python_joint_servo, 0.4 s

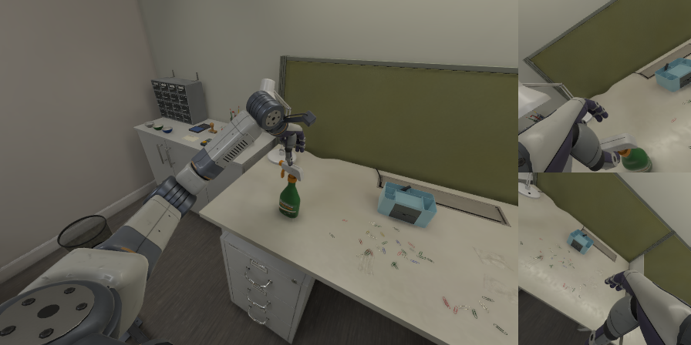R joints 90 80 -54 122 -96 92 -140, 450 -350 1086, 0 0 -100, 100 0 0, 96, tips 15 -12 123, 21 106 124, 4 106 125, -13 107 122, -28 104 102. L joints 63 38 -34 95 46 -87 35, 666 238 1018, 14 -15 -98, -99 -2 -14, 63, tips 15 -8 124, 24 -85 125, 7 -86 125, -10 -40 66, -22 -39 60. Torso joints 608. Base. Head 31 35. Camera 125 46 1338, 70 43 -57, 52 -85 0
right.servo_j([1.562, 1.393, -0.950, 2.135, -1.676, 1.607, -2.437])
right.gripper.move(0.096)
right.move_thumb(0.015, -0.012, 0.123)
right.move_index(0.021, 0.106, 0.124)
right.move_middle(0.004, 0.106, 0.125)
right.move_ring(-0.013, 0.107, 0.122)
right.move_little(-0.028, 0.104, 0.102)
left.servo_j([1.101, 0.661, -0.585, 1.661, 0.804, -1.516, 0.616])
left.gripper.move(0.063)
left.move_thumb(0.015, -0.008, 0.124)
left.move_index(0.024, -0.085, 0.125)
left.move_middle(0.007, -0.086, 0.125)
left.move_ring(-0.010, -0.040, 0.066)
left.move_little(-0.022, -0.039, 0.060)
torso.move(0.608)
base.move(0.000, 0.000, 0.000)
head.move(0.548, 0.607)

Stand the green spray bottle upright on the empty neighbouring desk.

right.servo_j([1.562, 1.394, -0.950, 2.136, -1.675, 1.607, -2.436])
left.servo_j([1.188, 0.619, -0.663, 1.527, 0.882, -1.583, 0.380])
left.move_thumb(0.015, -0.007, 0.124)
left.move_index(0.024, -0.086, 0.125)
left.move_little(-0.021, -0.039, 0.060)
